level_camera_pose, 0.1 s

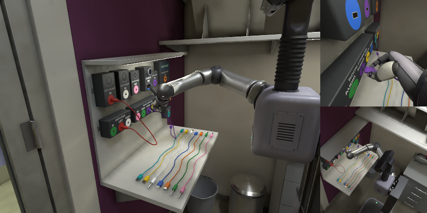R -50 307 947, -64 69 33, 56 12 82, 3, tips 6 30 104, 13 53 106, 5 37 53, -8 36 47. Base. Camera 534, -1 30 96, 100 4 0
R488577487436569533556512582003t500500500i500500500m500500500r500500500 B500500500

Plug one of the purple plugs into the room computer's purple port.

R487577487437570534556510582000t508527488i505473488m500500499
